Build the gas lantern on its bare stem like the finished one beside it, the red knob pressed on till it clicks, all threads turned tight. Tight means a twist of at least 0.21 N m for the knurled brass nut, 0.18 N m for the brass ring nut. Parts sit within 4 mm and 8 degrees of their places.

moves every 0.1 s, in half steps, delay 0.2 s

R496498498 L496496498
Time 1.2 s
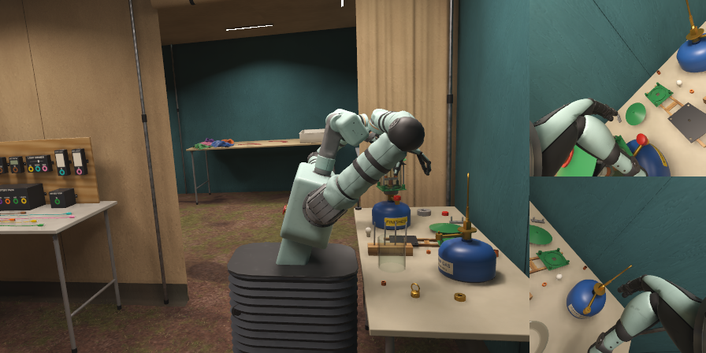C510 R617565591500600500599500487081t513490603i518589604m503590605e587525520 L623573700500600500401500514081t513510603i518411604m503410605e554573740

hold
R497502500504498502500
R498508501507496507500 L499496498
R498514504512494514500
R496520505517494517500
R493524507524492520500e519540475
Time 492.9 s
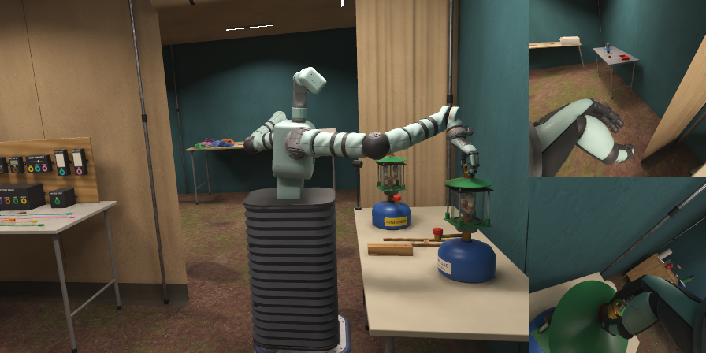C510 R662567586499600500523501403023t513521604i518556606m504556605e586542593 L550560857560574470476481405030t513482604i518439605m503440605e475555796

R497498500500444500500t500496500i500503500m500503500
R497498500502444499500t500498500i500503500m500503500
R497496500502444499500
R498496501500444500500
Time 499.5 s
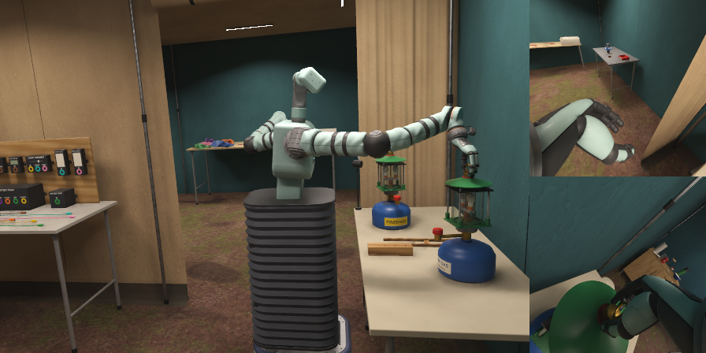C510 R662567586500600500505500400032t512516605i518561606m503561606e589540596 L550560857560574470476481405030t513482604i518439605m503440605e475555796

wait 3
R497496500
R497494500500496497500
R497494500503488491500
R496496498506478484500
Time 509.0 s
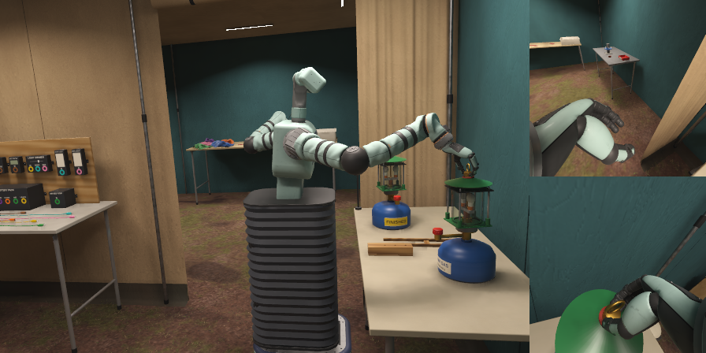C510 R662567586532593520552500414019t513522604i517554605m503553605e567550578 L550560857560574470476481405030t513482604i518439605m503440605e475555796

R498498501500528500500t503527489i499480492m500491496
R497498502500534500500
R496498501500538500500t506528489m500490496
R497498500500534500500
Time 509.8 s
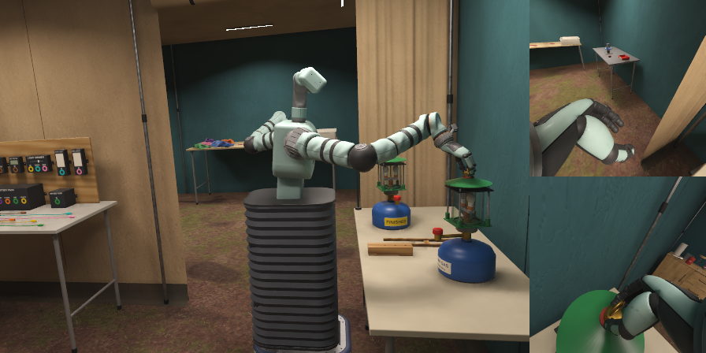C510 R662567586538592505515500401019t510523604i516553605m503554605e575548583 L550560857560574470476481405030t513482604i518439605m503440605e475555796

R494498499501502502500t508528489
hold
hold
R497496500500500500500
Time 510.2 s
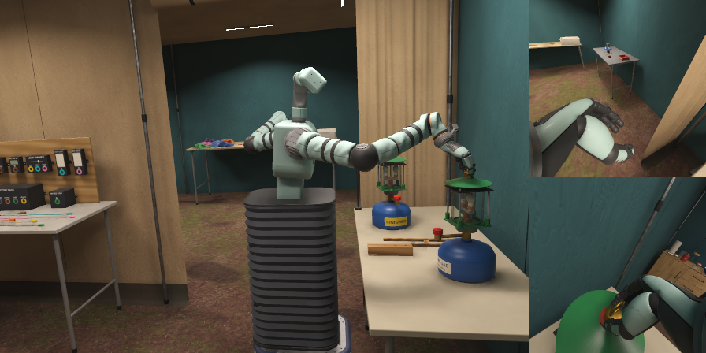C510 R662567586537593505513500401019t509523604i516553605m503554605e575548583 L550560857560574470476481405030t513482604i518439605m503440605e475555796

hold
Rt509528488
hold
R497496500500500500500
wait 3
Rt510527489
Rt505514496i501491497m500495498
Rt499500500i500501500m500500501
Rt500499500m500501500
Rt500499500i499502500m500502500
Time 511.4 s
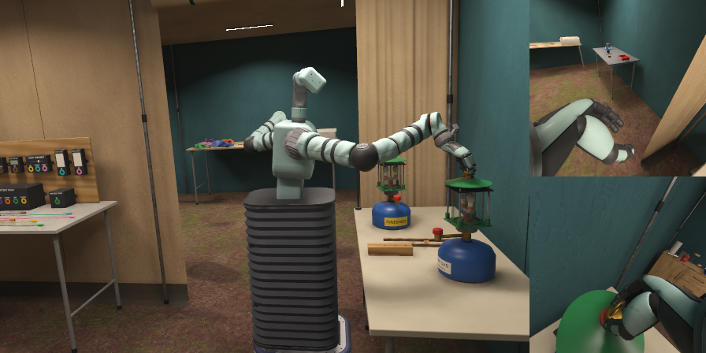C510 R662567586537593505514500401020t510522604i517554605m503555605e575548583 L550560857560574470476481405030t513482604i518439605m503440605e475555796

Rt500499500i499502500m500502500
Rt500497500i499503500m500503500
Rt502492500i500509500m500508500
Rt503493500i501508499
Rt503496501i502505500
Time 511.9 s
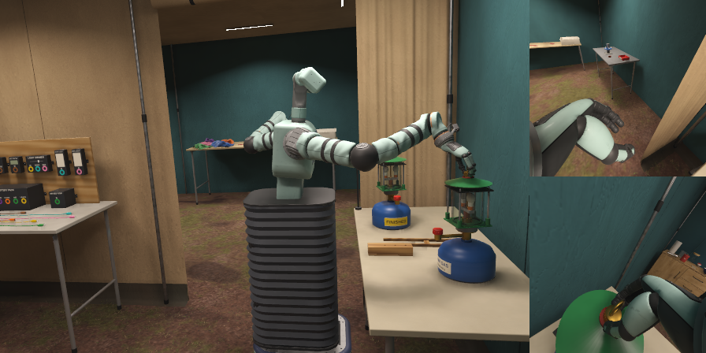C510 R662567586537593505513500401027t509519604i516558605m503558606e575548583 L550560857560574470476481405030t513482604i518439605m503440605e475555796

Rt502499500m501502499
hold
hold
hold
hold
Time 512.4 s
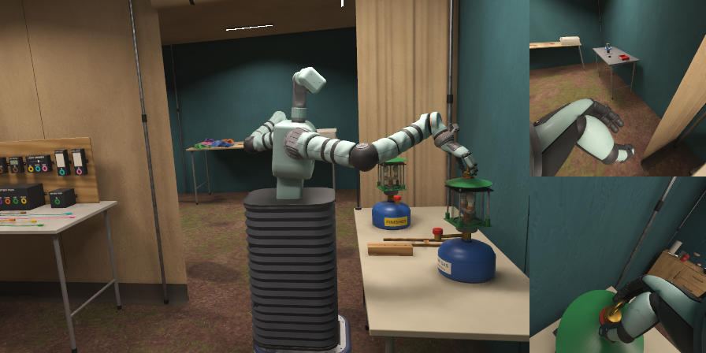C510 R662567586537593505513500401038t513514604i517564606m504565605e575548583 L550560857560574470476481405030t513482604i518439605m503440605e475555796

hold
R497498500500490497500
R493498497503478493500
R493498497503472493500
R496498498502472496500
R499500498504474495500
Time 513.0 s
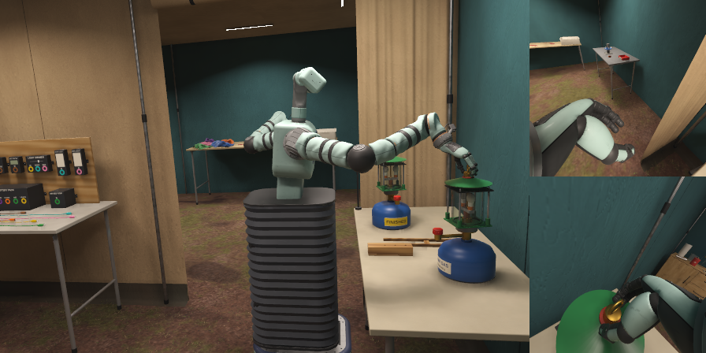C510 R662567586539591511527500404038t513514604i517564606m504565605e571549580 L550560857560574470476481405030t513482604i518439605m503440605e475555796

R498500497503474493500
R499500498501474494500
R499498498502476496500
R497500500502484496500
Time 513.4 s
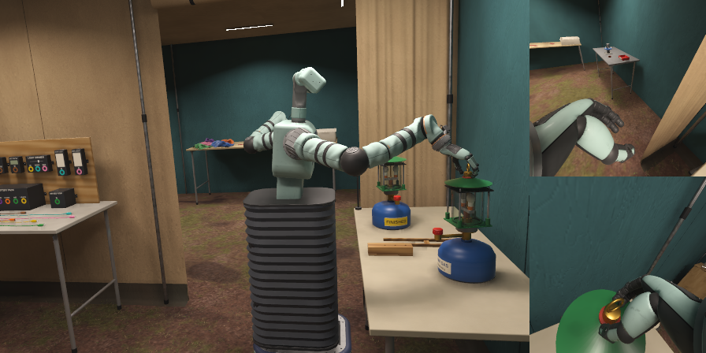C510 R662567586539590520546500411038t513514604i517564606m504565605e565551577 L550560857560574470476481405030t513482604i518439605m503440605e475555796

hold
hold
hold
Rt500505501i500495500m500496501
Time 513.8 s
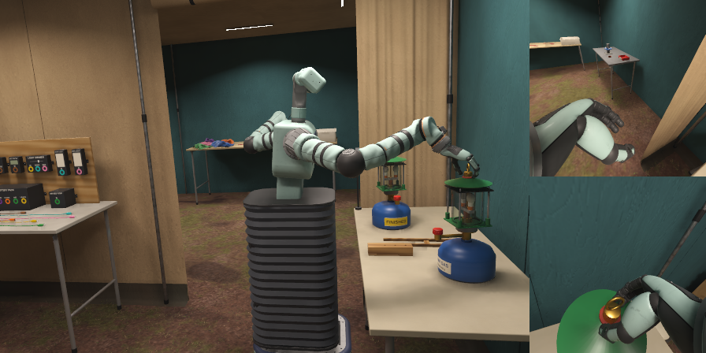C510 R661568586539589524552500415038t513514604i517564606m504565605e563552576 L550560857560574470476481405030t513482604i518439605m503440605e475555796

hold
Rt500505500i500494500m500495500
Rt500506500i500494500m500494500
Rt500505500i500494500m500494500
Rt500504500i500494500m500500499
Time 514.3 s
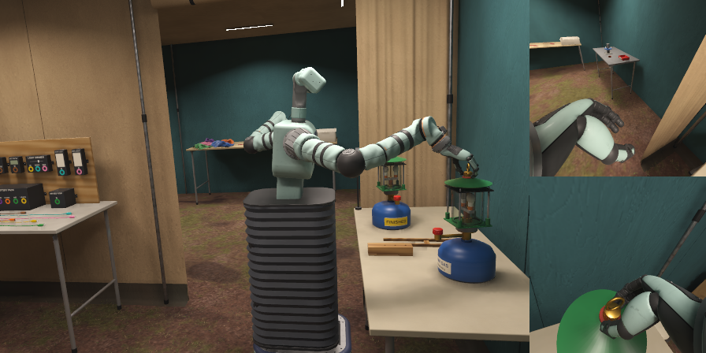C510 R661568586539589524552500414027t513519605i517558606m504560606e563551576 L550560857560574470476481405030t513482604i518439605m503440605e475555796

Rt500501499i500498499m500498499
Rt501513496i500491497m500494498
Rt502525490i499483493m500490497
Rt504533485i499477490m500486495
hold
Rt504531486
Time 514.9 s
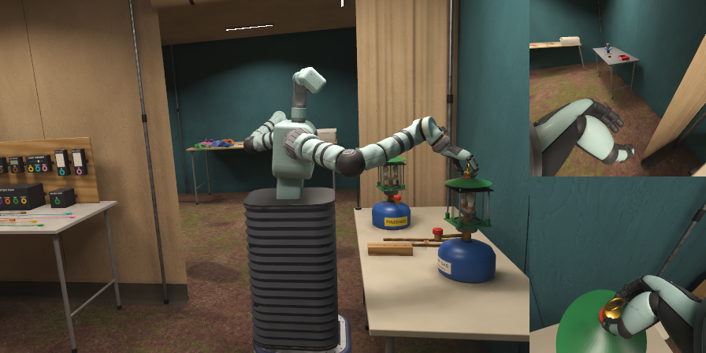C510 R662568586539589524552500414021t513523604i516555605m503559605e563551576 L550560857560574470476481405030t513482604i518439605m503440605e475555796

R498498501501504502500
R498498501501510502500
R497498502500520500500
R497498502500530500500
R497496502502536499500
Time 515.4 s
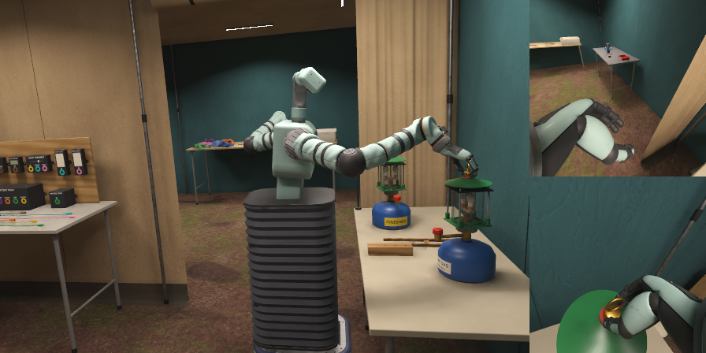C510 R662568586540589521547500412021t511524604i516555605m503559605e565551577 L550560857560574470476481405030t513482604i518439605m503440605e475555796

R497498502500538500500
R497498502500532500500
R496496501500524500500
R497498500500516500500t510529487m501485494
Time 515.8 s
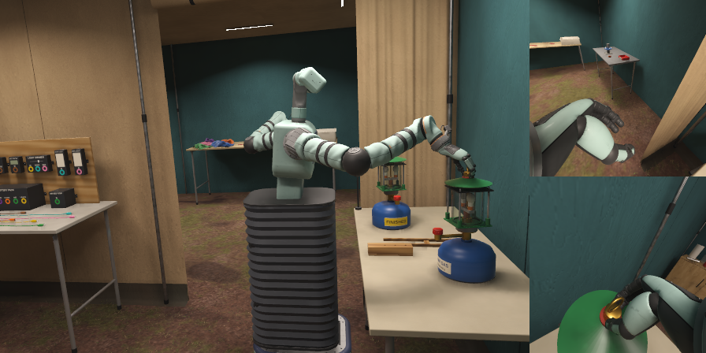C510 R662567586545589510523500403020t508525603i516555605m503559606e570551580 L550560857560574470476481405030t513482604i518439605m503440605e475555796

hold
Rt511530487
R497498500500502500500
hold
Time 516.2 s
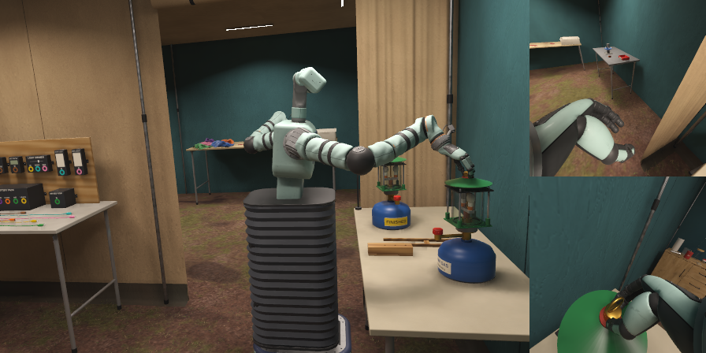C510 R662567586545589506514500401019t508525603i516555605m504558605e572551581 L550560857560574470476481405030t513482604i518439605m503440605e475555796

hold
Rt508524491i500483494m500490496
Rt503508498i500494499m500496499
Rt500499500i500501500m500501500
Rt500499500i500501500
Rt500498500i500501500m500502500
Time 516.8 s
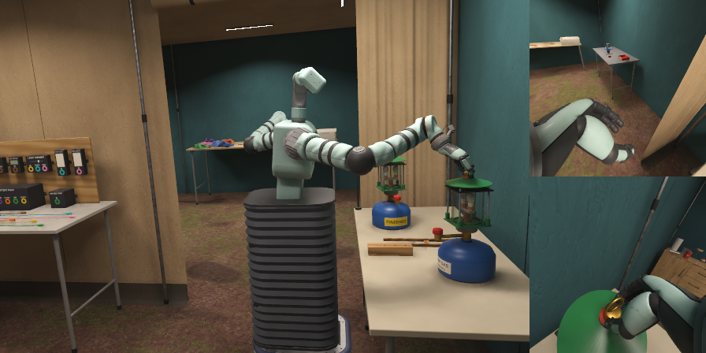C510 R661567586545589506513500401021t509524604i516556606m504558605e572551581 L550560857560574470476481405030t513482604i518439605m503440605e475555796

Rt500498500i500502500m500503500
Rt501493500i500505500m500507500
Rt502491500i500508499m500507500
Rt503494501i501505500m500503500
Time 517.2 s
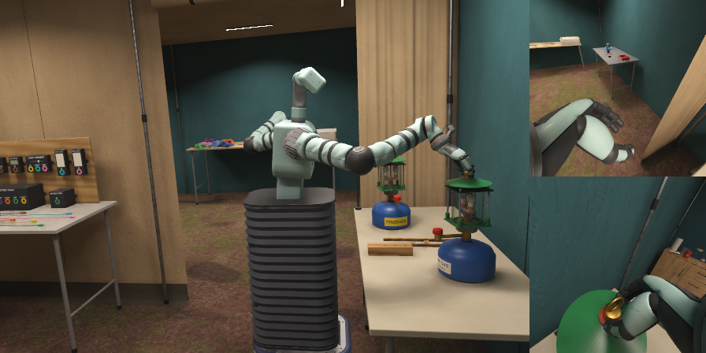C510 R661568586545589506513500401028t509520604i517559606m504562605e572551581 L550560857560574470476481405030t513482604i518439605m503440605e475555796

Ri501503500
hold
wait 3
R499496498503488498500
R499494498504476495500
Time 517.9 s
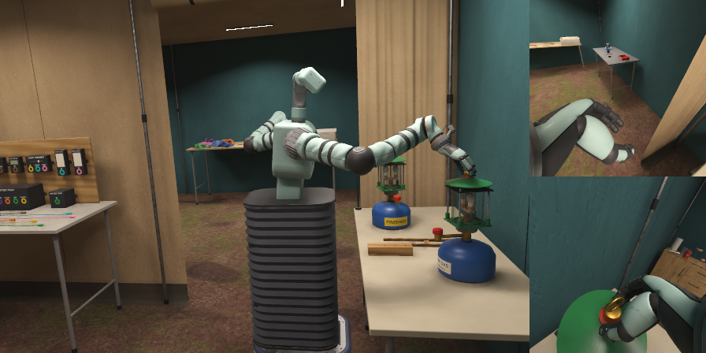C510 R661568586545589506513500401038t512514605i518565605m504565605e572551581 L550560857560574470476481405030t513482604i518439605m503440605e475555796

R498494497501472494500
R498496497501472494500
R499498498504472495500
R500496497504474495500
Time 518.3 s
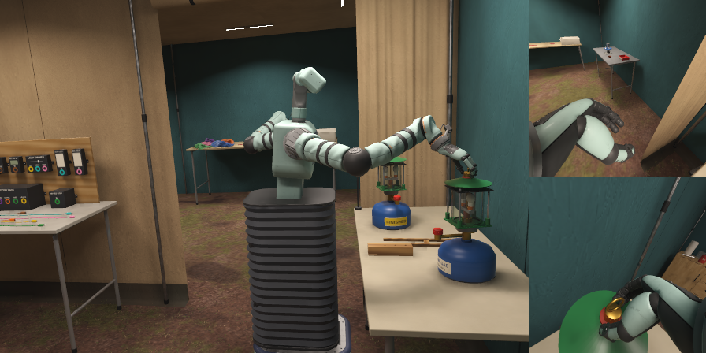C510 R661567586546588515529500404038t512514605i518565605m504565605e566551578 L550560857560574470476481405030t513482604i518439605m503440605e475555796

R500496497503474493500
R500500497501476494500
R499498498500486497500
R500498500502494499500
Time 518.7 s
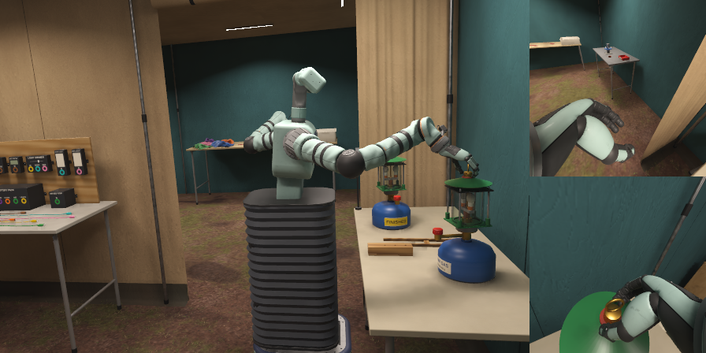C510 R662567586546585526548501413038t512514605i518565605m504565605e561553575 L550560857560574470476481405030t513482604i518439605m503440605e475555796

hold
hold
hold
hold
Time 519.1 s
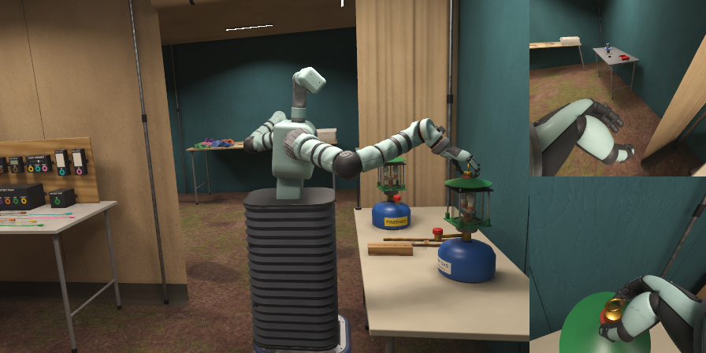C510 R662567586545585529552501415038t512514605i518565605m504565605e561553575 L550560857560574470476481405030t513482604i518439605m503440605e475555796

Rt501504500i500497500m500497500
Rt501506500i500495500m500495500
Rt500506500i500495500m500495500
Rt500505500i500495500m500495500
Rt500505500i500495500m500495500
Rt500505500i500495500m500495500
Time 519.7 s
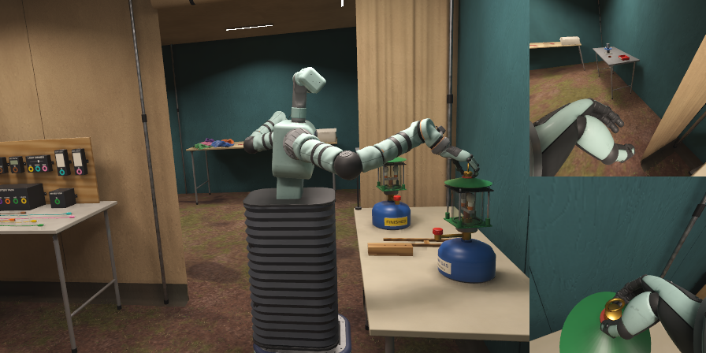C510 R662567586545585529552501415027t513520605i517559605m504560605e561553575 L550560857560574470476481405030t513482604i518439605m503440605e475555796

Rt500500499i500495500m499500500
hold
Rt501514496i500492498m500495498
Rt503527491i499485494m500490496
Rt504535485i499479491m501487495
hold
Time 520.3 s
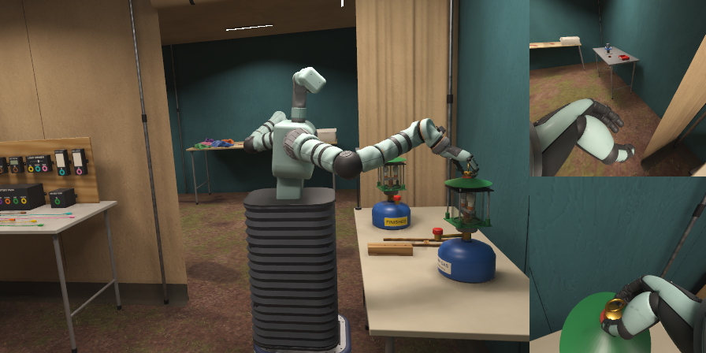C510 R662567586545585529552501415021t513522604i518554606m503558605e561553575 L550560857560574470476481405030t513482604i518439605m503440605e475555796

Rm501486495
R497496500500508500500i500480491
R496496501500516500500t502527489i500484493m500489496
R496496501500526500500t502525490i500485494
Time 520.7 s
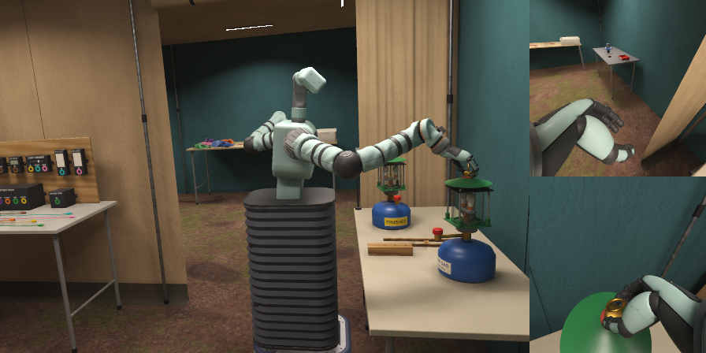C510 R662567586546585527550501414019t513524604i517553605m504558605e561553576 L550560857560574470476481405030t513482604i518439605m503440605e475555796

R496496501501532502500t503528488i499483493m500487495
R496498501501536502500t505531486i499481492m500486495
R496498501500536500500t506532485i499480491m500485494
R494498499500528500500m499485494
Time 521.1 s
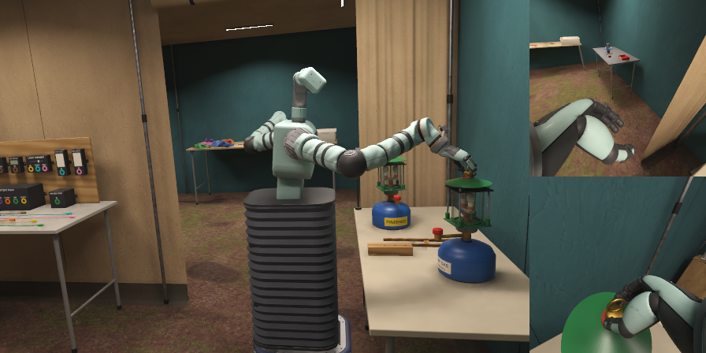C510 R662567586550585516530501405019t510524604i517554605m505559606e566552578 L550560857560574470476481405030t513482604i518439605m503440605e475555796

R494498499500520500500
R492498499500512500500
R492498499502506499500
R491498497503504500500
